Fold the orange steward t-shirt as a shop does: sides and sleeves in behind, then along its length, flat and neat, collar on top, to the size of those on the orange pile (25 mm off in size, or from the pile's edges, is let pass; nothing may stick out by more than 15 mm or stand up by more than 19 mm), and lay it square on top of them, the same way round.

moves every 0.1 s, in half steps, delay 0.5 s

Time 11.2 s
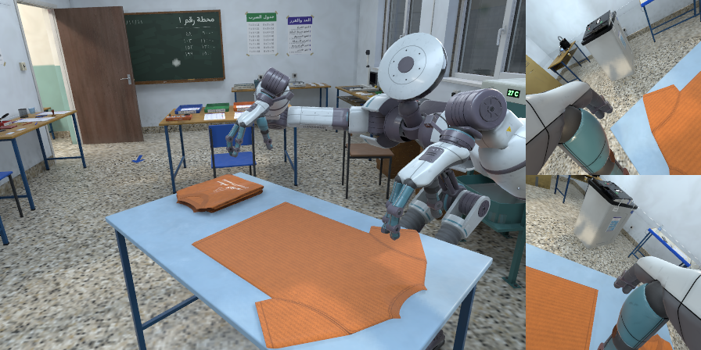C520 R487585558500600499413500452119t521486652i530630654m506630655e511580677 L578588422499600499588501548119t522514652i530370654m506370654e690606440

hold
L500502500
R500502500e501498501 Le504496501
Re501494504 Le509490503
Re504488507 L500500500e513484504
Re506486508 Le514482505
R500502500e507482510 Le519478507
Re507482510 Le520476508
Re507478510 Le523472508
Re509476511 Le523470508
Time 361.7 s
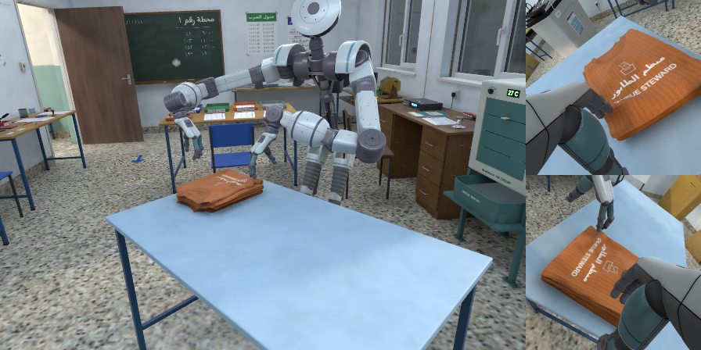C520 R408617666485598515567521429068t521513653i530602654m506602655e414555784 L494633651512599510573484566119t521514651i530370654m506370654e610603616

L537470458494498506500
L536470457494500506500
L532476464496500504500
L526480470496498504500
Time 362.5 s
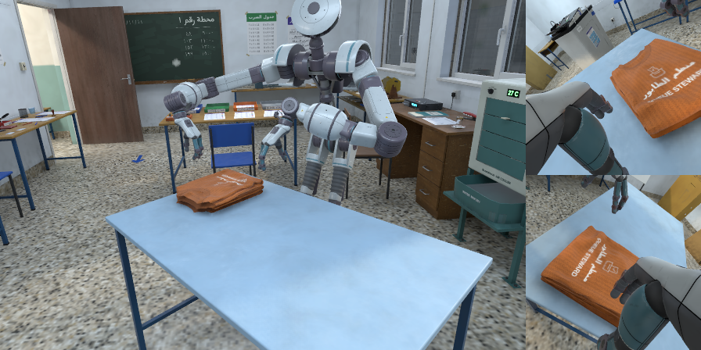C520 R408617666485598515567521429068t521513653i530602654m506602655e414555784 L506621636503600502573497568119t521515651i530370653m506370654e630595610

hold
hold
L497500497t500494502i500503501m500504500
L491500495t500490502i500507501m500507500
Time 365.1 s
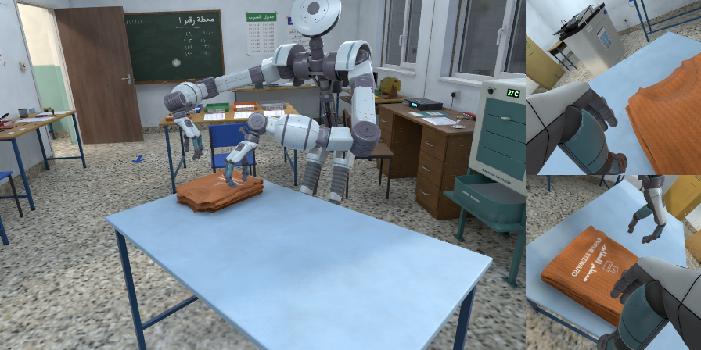C520 R408617666485598515567521429068t521513653i530602654m506602655e414555784 L465632603500600500567500574054t521479653i530405655m506404654e597594611

L474528489499498501500
L479528493
L486524497499498501500
L493522502
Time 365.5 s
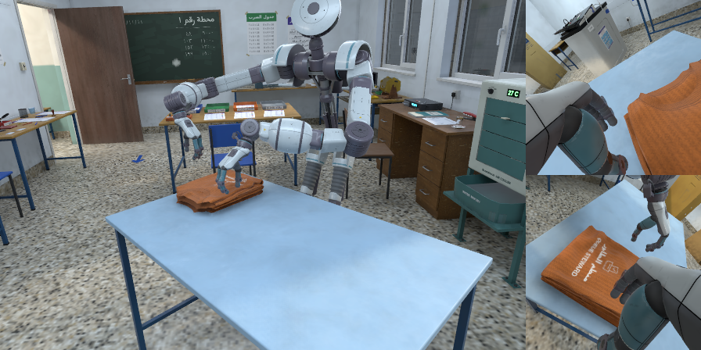C520 R408617666485598515567521429068t521513653i530602654m506602655e414555784 L457637599500600499565501576055t521480653i530404655m506404654e591595612

L497520503
L497518503
L497516503
L497512503
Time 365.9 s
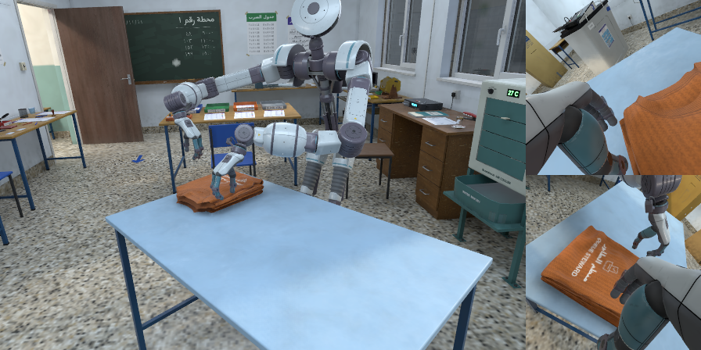C520 R408617666485598515567521429068t521513653i530602654m506602655e414555784 L452642597500600499564501576056t521480653i530404655m506404654e587596615

L499508501
L500504500
L500504500
hold
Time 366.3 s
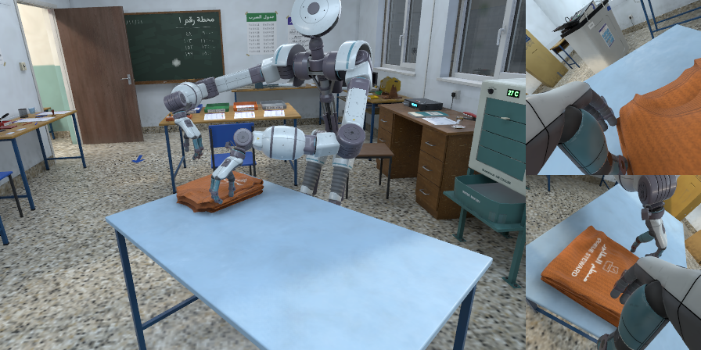C520 R408617666485598515567521429068t521513653i530602654m506602655e414555784 L451646597499600499564502577056t521480653i530404655m506404654e586598616

hold
hold
hold
hold
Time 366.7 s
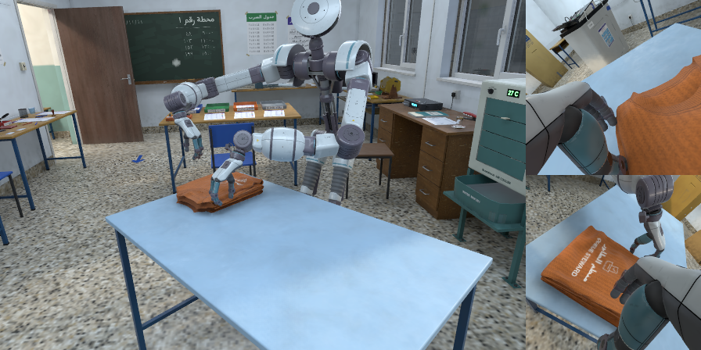C520 R408617666485598515567521429068t521513653i530602654m506602655e414555784 L451647597499600499564502577056t521480653i530404655m506404654e586599616

hold
hold
Li500499500
L500502500
hold
hold
L500502500i501500500
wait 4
L499502501
L497502503
L496502504i499500500
L494500506
L494502506
L494502506
L496502504
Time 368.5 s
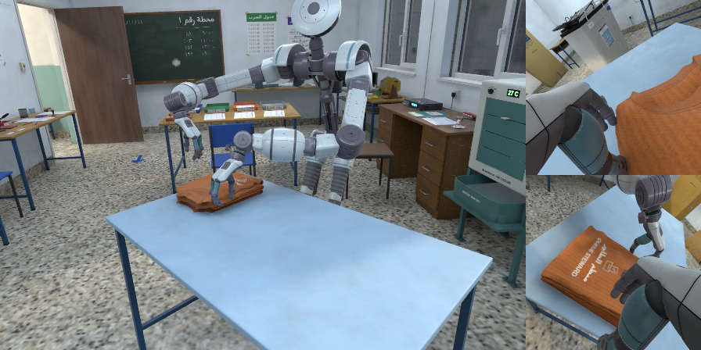C520 R408617666485598515567521429068t521513653i530602654m506602655e414555784 L451648597499600498564502577056t521480653i530404655m506404654e586599617

L494502506
L494502506t501500500i501500500
L493502507
L494500506
